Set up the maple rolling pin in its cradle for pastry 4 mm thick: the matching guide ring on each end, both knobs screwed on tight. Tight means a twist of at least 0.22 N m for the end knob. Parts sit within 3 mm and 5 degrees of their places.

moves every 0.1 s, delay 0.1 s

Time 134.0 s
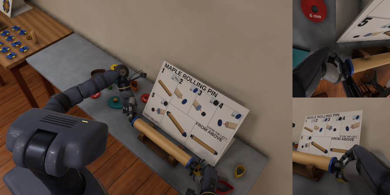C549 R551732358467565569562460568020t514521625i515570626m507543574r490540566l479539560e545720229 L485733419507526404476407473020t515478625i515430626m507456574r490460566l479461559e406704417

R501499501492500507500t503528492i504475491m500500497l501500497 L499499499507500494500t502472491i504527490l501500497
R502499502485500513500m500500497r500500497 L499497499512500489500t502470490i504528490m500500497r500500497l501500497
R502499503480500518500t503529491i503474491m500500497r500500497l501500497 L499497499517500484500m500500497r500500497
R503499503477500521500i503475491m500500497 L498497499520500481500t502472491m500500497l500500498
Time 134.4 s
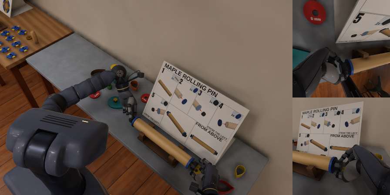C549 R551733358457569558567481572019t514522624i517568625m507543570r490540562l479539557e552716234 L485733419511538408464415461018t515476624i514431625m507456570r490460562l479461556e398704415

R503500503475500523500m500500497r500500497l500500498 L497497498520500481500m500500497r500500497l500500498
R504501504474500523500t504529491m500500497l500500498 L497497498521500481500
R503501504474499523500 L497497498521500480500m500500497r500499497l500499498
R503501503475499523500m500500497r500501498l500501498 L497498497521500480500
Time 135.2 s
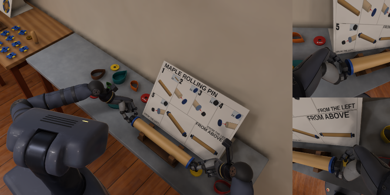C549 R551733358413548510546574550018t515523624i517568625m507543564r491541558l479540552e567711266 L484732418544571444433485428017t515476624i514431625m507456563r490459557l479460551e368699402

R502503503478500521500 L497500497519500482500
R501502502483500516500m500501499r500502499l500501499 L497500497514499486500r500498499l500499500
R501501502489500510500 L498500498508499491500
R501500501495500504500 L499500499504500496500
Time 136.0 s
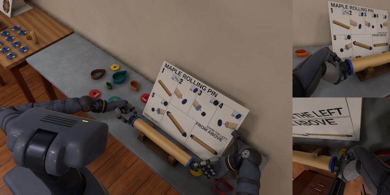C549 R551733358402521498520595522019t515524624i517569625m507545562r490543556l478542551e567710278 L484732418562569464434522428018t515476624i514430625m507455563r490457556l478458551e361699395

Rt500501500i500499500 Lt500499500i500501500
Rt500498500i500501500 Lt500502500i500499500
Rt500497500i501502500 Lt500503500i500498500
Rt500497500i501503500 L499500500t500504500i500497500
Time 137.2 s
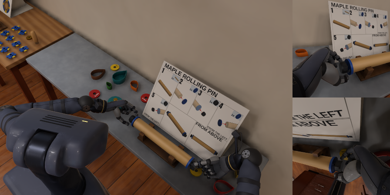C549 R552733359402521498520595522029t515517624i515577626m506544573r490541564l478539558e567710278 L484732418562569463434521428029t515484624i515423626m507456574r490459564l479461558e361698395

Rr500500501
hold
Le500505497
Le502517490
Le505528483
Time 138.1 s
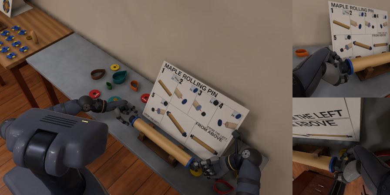C549 R552733359402521498521595522029t515517624i515577626m506544574r490540566l478540559e567710278 L483733417562569463434521428029t515484624i515423626m506456574r490460566l479461559e365715384

Le513523484
hold
hold
hold
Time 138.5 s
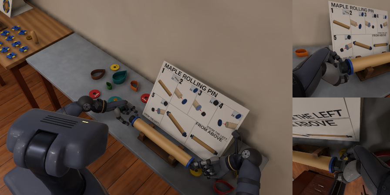C549 R552733359402521498520595522029t515517624i515577626m506544574r490540566l478540559e567710278 L484732418562569463434521428029t515484624i515423626m506456574r490460566l479461559e369721380

R499499500504500496500 L501500500496500503500
R499498500510500491500 L502499501492499507500
R499497499517500484500 L503499502486500513500
R499497498524500478500 L503500503480500518500
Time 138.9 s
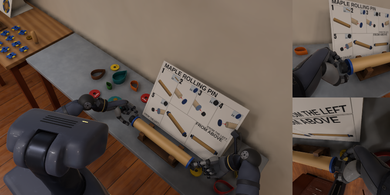C549 R551733359405531501529590532029t515517624i515577626m506544574r490540566l478540559e567711272 L484732418557570458433510427029t515484624i515423626m506456574r490460566l479461559e371719386

R498496497528500475500 L503500504477500521500
R498496496530500473500 L503500504476500523500
R497497496531501473500 L503501504476500523500
R496498496531501473500 L503502504476500523500
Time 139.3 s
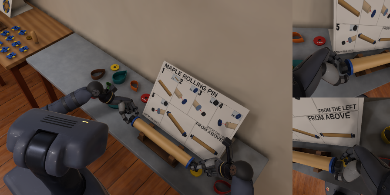C549 R552733358423561520558552563029t515517624i515577626m506544574r490540566l478540559e564713252 L485733418535566433437464431029t515484624i515423626m506456574r490460566l479461559e383713402

R496499496530500473500 L503502503475500523500
R496499496530500473500 L503502503476500523500
R496500496529500474500 L502504503477500522500
R496501496527500476500 L502504502478501520500
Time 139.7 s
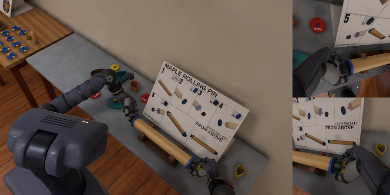C549 R551732358451571551567494574029t515516624i515577626m506544574r490540566l478540559e554716234 L485733419516545412457423452029t515484624i515423626m506456574r490460566l479461559e400711411

R497502497521500482500 L502503501484501515500e525490512
R499502499514501488500 L501502501490500510500e512487510
R500502500 L499501501495500505500
R500502500502500499500
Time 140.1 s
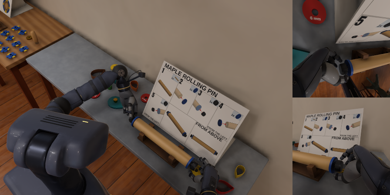C549 R550732358468564569561458567029t515516624i515577626m506544574r490540566l478540559e544720228 L485733419508527404474408472029t515484624i515423626m506456574r490460566l479461559e407707415

hold
hold
hold
hold
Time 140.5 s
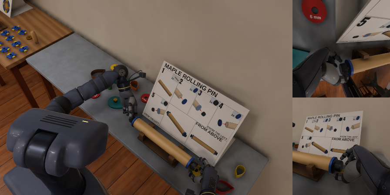C549 R551733358468564570561458567029t515516624i515577626m506544574r490540566l478540559e545719228 L485733419508527404474408472029t515484624i515423626m506456574r490460566l479461559e407707415

R500500500499501501500t500509500i499491500 L500500499501500500500t500492500i500510500
Rt500512500i499488500 L500499499502500499500t500488500i500513500
R500500500499500501500t500509500i500491500 Lt500488500i500507499
R500499501498500502500t500506499i501495499m500500499 L499500500502500498500t500499500i500504499
R501500501495500504500t502516495i503485495m500500497r500500497l501500498 L499500500504500496500t501491497i502514496m500500498r500500498l500500499
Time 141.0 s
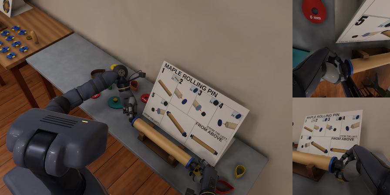C549 R551733358467565569562460567020t515522625i515570626m506544574r490540566l478540559e545720229 L485733419508529405473409470020t515478625i515429626m506456574r490460566l479461559e406707415

R501499502491500508500t503526491i504476491 L499499499508500493500t502480494i504525493m500500497r500500497l500500497
R502499503484500515500t503527491i503476491m500500497r500500497l501501497 L499497499515500486500t502471491i504530489m500500497l501500497
R503498503478500521500t503530491i503474491m500500497r500500497 L498496498522500480500m500500497r500500497
R504499503474500524500i503475492m500500497r500500497l500500498 L497496497525500477500i505529490m500500497r500500497l501499498
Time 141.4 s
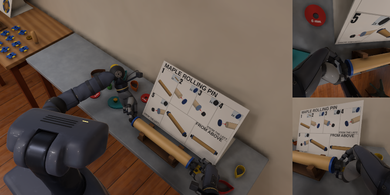C549 R551733358456569557567484572019t514522624i515568625m506544571r490540563l479540556e554716235 L485733419514543411459420455019t516478624i514432625m506456571r490460563l479461557e396708412

R504500503472500525500m500500497r500500497l500500498 L496497497526500476500m500500497l501499498
R504501503471499526500t504531490m500500497r500500497l500500498 L496498496527500475500m500500497r500500497l500500498
R504501504471499526500 L496498496527500475500i505529489m500500497r500500497l500500498
R504501504471500526500t504530490i504475491m500500497r500501497l500501498 L496499495526500476500
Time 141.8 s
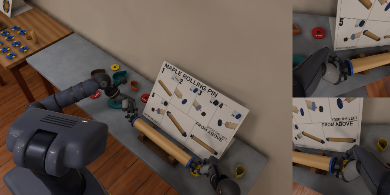C549 R551733358429565528562539568019t514523624i515568625m506544567r490540559l479540554e564712252 L485732418534566433437463432019t516477624i514431626m506456568r490460560l479460554e377707403

R503502503472500525500 L496500495526500476500t501472491m500500497r500499498l500499498
R503503503473499525500m500500497l500501498 L496501495526500476500
R503502503475499523500 L496501495524500477500
R502502502480500517500m500501498r499501499 L496502497518500483500m500499498r499499498l500499499
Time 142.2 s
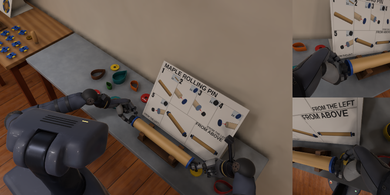C549 R551733359409540505539582543018t514523624i515568625m506544564r490541557l478541552e567711270 L484732418558570460433514427018t516477624i514431626m506456564r490459558l479459552e364709390

R502501502487500511500 L497502498511499489500
R501500501494500506500 L498501499505499495500
Rt505529491r500502499 Lr500498499
L499501500500500500500
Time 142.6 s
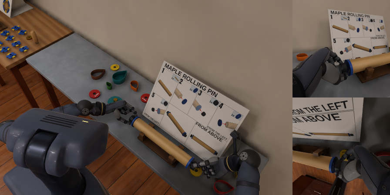C549 R551733359404527500526592528019t514523624i515569625m506545562r490542556l478542551e567710275 L484732417568567470437534430019t516477624i514431626m506455563r490459556l478458551e361710385

hold
Rt503522494i503480494 Lt500479495i504523493
R501499501501500499500t501507499i501493499r500499500 Lt500493499i501508499
R501499501502500498500t500499500i500501500 L500501500498500501500t500501500i500499500r500501500
R501499501506500496500t500498500i500502500 L500501500495500504500t500502500i500498500
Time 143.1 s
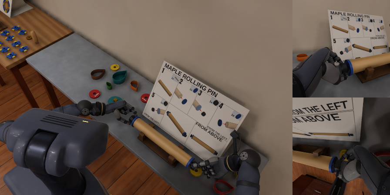C549 R551733359404528500527592529020t515523624i515570626m506545562r490543556l478542551e567710275 L484732417568567470437534430020t515477624i514430626m506455563r490457556l478458551e362710385

R500498500510500492500t500497500i500503500 L501501501491500509500t500503500i500497500
R499498499516501485500t500496500i500503500 L503500503484501515500t500504500i500497500
R499498498522501479500t500494500i500506500m500499505r500498503l501498502 L503500504477500520500t500505500i500494499m500501505r500501504l501502502
R498497497526500476500t500496500i500504500m500498507r500498506l500498505 L503499505474499524500i501496499m500501506l501503503
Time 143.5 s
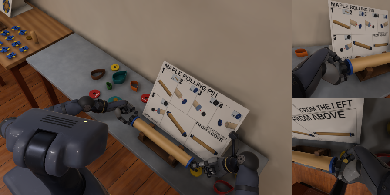C549 R551733359410544507542579545026t514519624i515574626m506545562r490542556l478542551e567711265 L484733418557570457432509427025t515481624i514426626m506455563r490458556l478458551e367708394

R497496497528500475500t501498500m500498508r500499505l500499504 L503500504473500526500t500502500m500500507r500501507l500502505
R497497497529500475500t501500500m500500506r500500503l500499503 L503501504473500526500m500500506r500501505
R497499496529500474500m500501505r500500502l500500502 L503502504473500525500i500501500m500500505r500501504l500500502
R496499496528500474500t500501500r500500502 L503502504473500525500r500500502l501500502
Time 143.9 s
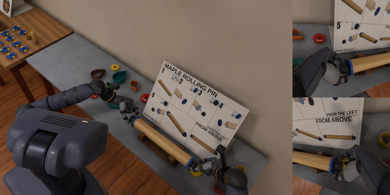C549 R551733359432567530564534569029t515516624i515577626m506543572r490541561l478539556e562713246 L485733418531563429440455434029t515484624i515422625m506456571r490460563l478461556e383706408

R496499496528500475500m500500502r500500502l501500502 L503503503473501525500m500500502r500500502
R497500497528500476500r500500502l501500502 L502504502474501525500r500500502
R497501497526500477500r500500502 L502504502476501523500l500500502
R497502497520501483500r500500502l500500502 L501503501482500517500
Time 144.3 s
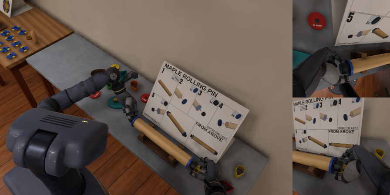C549 R551732358458569559566478572029t515517624i515577626m506544574r490540564l479539558e550716231 L485733419512538408464415461029t515484624i515423625m506456574r490460566l479461558e403707415

R498502498512501490500r500500502 L501502500488500511500e519496506
R499502499506500495500 L500501500494501506500
hold
hold
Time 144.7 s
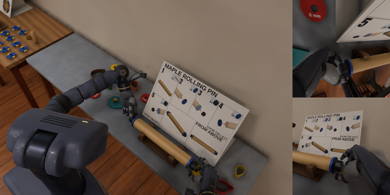C549 R550732358468564570561458567029t515517624i515577626m506543574r490540566l479539560e545719228 L485733419507524403477406475029t515484624i515423625m506456574r490460566l479461559e408705416

hold
R500500501499501501500t500504500i500495500 L499500500501499499500t500496500i500504500
Rt500512500i500487500 L499500500502499498500t500488500i500511500
R500499500499500501500t500512500 Lt500488500i500511500
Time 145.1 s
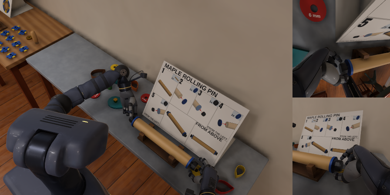C549 R551733358468564569562459567026t515519624i515575626m506543574r490540566l479539560e545720229 L485733419508525403477406474026t515482624i515425625m506456574r490460566l479461559e407706416

R500499500498500502500t500507499i500493499m500500499r500500499l500500499 L500500500502500498500t500498500i500502500
R501499501495500505500t501515496i502486495m500500497r500500497l500500497 L500499500504500496500t501489497i502510497m500500498r500499498l500500499
R502499502491500509500t503526492i504476491l501500497 L499499499508500493500t502478493i503520493m500500497r500500497l501500497
R503499503484500515500t504528491i504475491m500500497r500500497 L499498499515500487500t502473491i504525491
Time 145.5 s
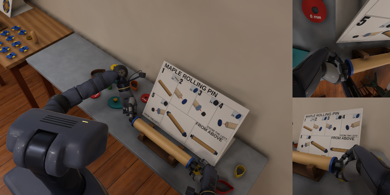C549 R550733358464566566564466569019t514522625i515569625m506544572r490540564l478539558e548718230 L485733419509529405472409469020t516478624i515430625m506456573r490460565l479461559e403706415

R503499503477500521500t504531490i504474491m500500497r500500497l501501498 L498496499521500481500m500500497r500500497
R504499503473500525500i503475491m500500497l501500498 L498496498524500478500t501472491i503526491m500500497r500500497l501500498
R504500504471500526500m500500497r500500497l500500498 L498497498525500476500t501473492m500500497l500500498
R504500504471499527500m500500497r500500497l500500498 L497497497526500476500m500500497r500500497l500500498
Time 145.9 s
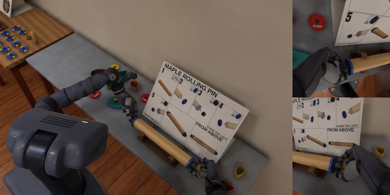C549 R551733358442570542568512573018t514523625i516568625m506544569r490540561l479540555e560713243 L485733418521554418449435444018t516476624i515431625m507456569r490460562l479461556e387705410

R504501504471499527500 L496498497526500476500m500500497l500500498
R504502504470499527500m500500497r500501497l500501498 L496498497526500476500
R504502503470500526500 L496499497525500476500m500500497r500499497l500499498
R503502503472500525500 L497499497524500477500
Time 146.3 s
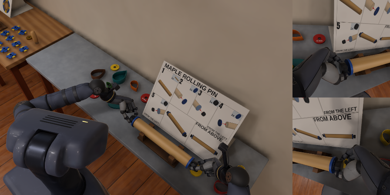C549 R551733359416553514551566556018t514523625i515568625m506544565r491541558l479540553e567711262 L484732418543570443433482428018t516476624i514430625m507456566r491460559l479461553e369701401

R503503502474500524500t505530490m500501498r499501499l500501498 L497500497523500479500
R502502502480500518500 L497500497518499484500i505527491m500499498r499499499l500499499
R502501501487500511500 L498500498511499489500
R502500501494500506500r500501499 L499500499505500494500
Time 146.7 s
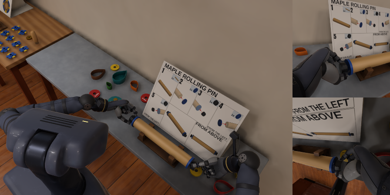C549 R551733359404528500527592529019t514523624i515568625m506545563r490542557l478541551e568710275 L484732417562570464434522428018t516476624i515430625m507455563r490459557l478459552e361703392

Lt501474492r500498499l500499499
R501499501500500500500
hold
Rt503522494i503479494 Lt500480495i502521494
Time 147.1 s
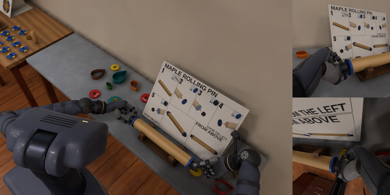C549 R551733359403524499523594525018t514524624i515569625m506545563r490542556l478542551e567709276 L484733417565568466435526429018t516476624i516430625m507455563r490457556l478458551e361703392

Rt501508499i501493499 L500499500499500501500t500493499i501507499
R501499500502500498500t500499500i500501500 L500499500498500502500t500501500i500499500r500501500
R501499500505500495500t500498500i500502500 L500500501496500504500t501502500i501498500
R501499500510500492500t500497500i500502500 L501500501492500507500t500503500i500497500
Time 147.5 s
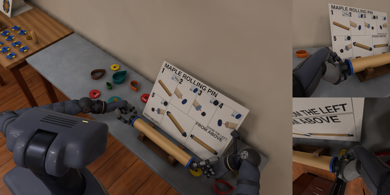C549 R551733359404527499525593527021t514522625i514571626m506545563r490542556l478542551e568709275 L484732417563569465435523428021t516478624i516428625m507455563r490457556l478458551e362702393

R500498499517500485500t500496500i500503500 L502500502485500514500t500503500i500496500
R499497498523501479500t501493500i501506500m500499505r500500503l500499504 L503500503479500520500t500505500i500495500m500501505r500501502l500501501
R498496497527500475500t501495500i501504500m500498507r500499504l500499503 L503500504476500522500i500497500m500501506r500502506l501502505
R497497497529500474500t501498500m500498508r500498507l501498506 L503501504474500523500t499502500m500500506l500502504
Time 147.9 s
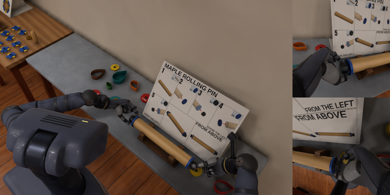C549 R551733359413549510547573550028t515517625i515576626m506544565r490542557l478541553e567711261 L484733418547570447433490426027t516482624i516423625m507456565r490458557l478459551e370701402

R497497497529501474500m500500506r500499504l500499503 L503501504474500524500i499500500m500500506l501501506
R497498496529501474500t500501500m500501504r500500504l500500503 L503502504474501524500m500500505r500500502
R496499496529500474500t500501500r500500502l500500502 L503502503474501524500m500501504r500500502l501500504
R496500496529500474500r500500502 L503503502475500524500r500500502l500500502
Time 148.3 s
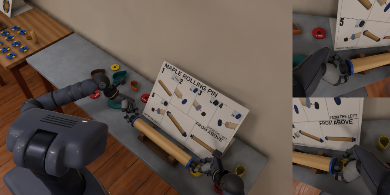C549 R551733358438569537566522572029t515516625i515577626m506543573r490541563l478540557e560712242 L485733418525556421445441441029t515483624i515423625m507456572r490460562l479461558e388704411

R496500496529500474500m500500501r500500502 L502503502476500524500m500500501r500500502
R496501496527500476500r500500502l501500501 L501504502477501522500r500500502
R497501497520500483500 L501503501483501516500r500500502
R499502499512501489500r500499501 L500502501489501511500
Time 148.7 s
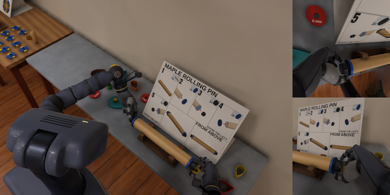C549 R550732358463567564564468570029t515517625i515577626m506543574r490541566l479539559e548717229 L485733419510531405471410468028t515483624i515423625m507456574r490460565l478461559e405705416

R500502500506501495500l500500501
L500501500499500501500
hold
L500500500
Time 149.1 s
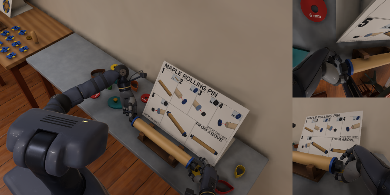C549 R550732358468564570561458567029t515517625i515577626m506543574r490540566l479539560e545719228 L485734419507525403477406474028t515483624i515423625m507456574r490460566l478461559e407705416

L500499500500500500500
hold
Rt500509500i500491500 Lt500492500i500508500
Rt500512500i500488500 Lt500488500i500512500
R500500500499500501500t500509500i500491500 L500500500501500499500t500492500i500509500
R500500500498500501500t500506498i500496498m500500499r500500499l500500499 L500500500502500499500t501494499i501505499r500500499
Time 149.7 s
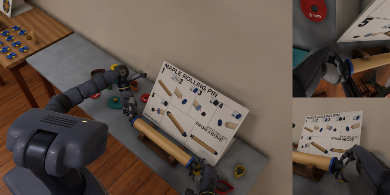C549 R550733358468564570562459567020t515521625i515570626m506543574r490540566l479539560e546719228 L485733419507525403476406474020t515478625i515429626m507456574r490460566l478461559e407705416

R501500501497500503500t501516495i502486495m500500497r500500497l500500497 L500500499503500498500t502484495i503515495m500500497r500500497l500500498
R501500501494500505500t503526491i504476491 L500499499505500495500t502474491i504525491l501500497
R502499501489500510500t503527492i504476492m500500497r500500497l501500497e520487508 L500498499510500491500t502473491m500500497r500500497
R503498502483500516500t503529491i503475491m500500497r500500497l501501498 L499497499515500486500t502472491i503526491m500500497r500500497l501499498
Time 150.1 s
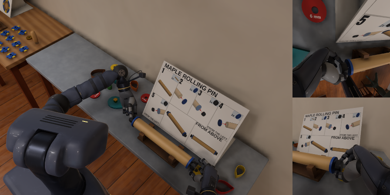C549 R550733358464567565564467570019t515523624i516568625m507543571r490540564l478539557e550716231 L485733419509531405471410468018t515476624i515431625m507456571r490460563l479461557e403705416

R503498503478500520500m500500497r500500497l501501498 L499497499519500482500m500500497r500500497l500500498
R503499503476500522500i502476492m500500497r500500497l500500498 L498497498521500481500m500500497r500500497l500500498
R504500503475500523500m500500497r500500497l500500498 L497497498521500481500m500500497r500500497l500500498
R504501503475499523500 L497497498521500480500
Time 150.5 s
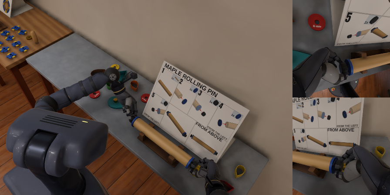C549 R551733358443570543568511573018t514523624i515568624m507544568r490540560l479540554e561711242 L485733418520553417450433445018t515476624i514431625m507456568r490460560l479460554e388704411

R504501503475499523500m500500497r500501497l500501498 L497497498521500480500i505527491m500500497r500499498l500499498
R504501503474500523500 L497498498521500480500
R504502503474500523500 L497498497522500480500
R503502503475500522500m500501498r500501499l500501499 L497498497522500480500m500499498r499499499l500499499
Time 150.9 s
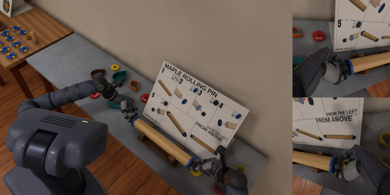C549 R551733359420557518555558560018t514523624i515568625m507544565r490541557l479541552e567710258 L484733418537568437435470430018t516476624i516430625m507456565r491459558l479459552e372701404

R503502502476500522500 L498499497521500480500
R503503502476499522500 L498500497520500480500
R502502502480499518500r499501499l500500499 L497499497516500484500r500499499l500500499
R501501502486500512500 L498499498511500489500
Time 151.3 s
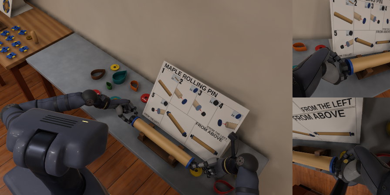C549 R551733359405532501530589533019t514523624i515569625m507545563r490541557l478542551e568709274 L484733418558571459433512427018t516475624i516430625m507455563r490458557l478458552e362700395

R501501501492500507500 L499499499507500493500
hold
R501500501500500501500
hold
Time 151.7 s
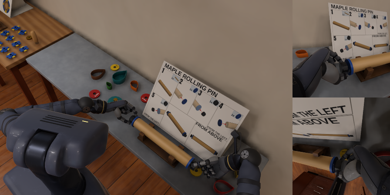C549 R551733359403523498522595524019t514524624i514569625m507545563r490542556l478542551e568708277 L484732417564569465435524428018t516475624i516430625m507455563r490458556l478458551e361701393

hold
hold
Rt502514497i502486497 L500500500499500501500t500486497i501514497
R501499501502500498500t500501500i500499500 L500499500498500502500t500499500i500501500
R501499500505500495500t500499500i500501500 L500499500496500504500t500501500i500498500
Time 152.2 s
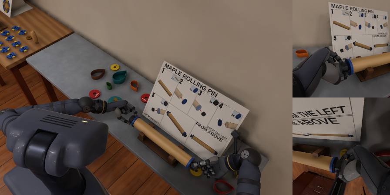C549 R551733359403524498523594525020t514523624i514570625m507545563r490542556l478542551e568708277 L484732417563569464434522428019t516476624i516429626m507455563r490458556l478458551e361701394

R500498500510500492500t500497500i500502500 L501499501492500507500t500502500i500497500
R499497499517500485500t500497500i500503500 L502500502485501514500t501503500i501497500
R499497498524501478500t500494500i500506500m500499503r500499502l500499501 L503500504478500520500t500506500i500495500m500501503r500501502l500501501
R498497497528500475500t501496500i501505500m500500506r500499506l501497503 L503500504475500523500t500506500m500501506r500503503l501503503
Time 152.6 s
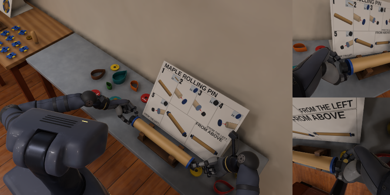C549 R551733359411544507542578546026t514519624i514574625m507544563r490542556l478542551e568709266 L484733418549571449433493426025t516480624i517425626m507455563r490458556l478459551e367700400

R497497497529500474500i501503500m500500506r500500505l500499504 L503501504474500524500t499503500i499498500r500501506l501502505
R497497497530501473500m500500506r500499503l501499503 L503501504474500524500i499500500m499500506r500501504
R497498496530501473500m500500505r500500502l501500506 L503502503474500524500m499500506r500500503
R497499496530500473500m500499504r500500502 L503503502474500525500r500500502l500499503
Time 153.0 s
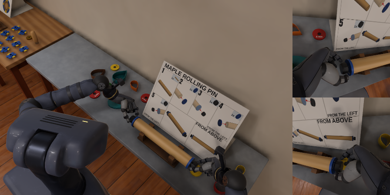C549 R551733359434568533565529570029t515516624i515577625m507544571r490541561l479539556e563710246 L485733418526558423445444439029t515483624i515423626m506456571r490460562l479461556e384703410

R496499496529500474500m500500503r500500502 L503503502474501525500m500500503r500500502
R496500496529500475500r500500502 L502503502475501524500r500500502l500500502
R496501496527500476500r500500502 L501504502477501522500r500500502l500500501
R497502497520500482500r500500502 L501503501482500516500r500500502l500500501
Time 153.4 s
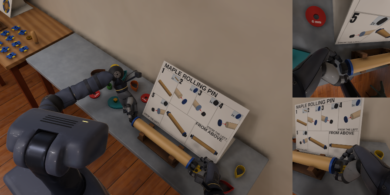C549 R551732358461568562565473571029t515516624i515577625m507544574r490541564l479539559e552714231 L485733419509531405471410468029t515483624i515423626m506456574r490460564l478460558e403705416

R498502498513501489500 L500502500489500510500r500500502l501500501e518497505
R500502499507501495500 L500501500495500505500
hold
L500501500l500501500
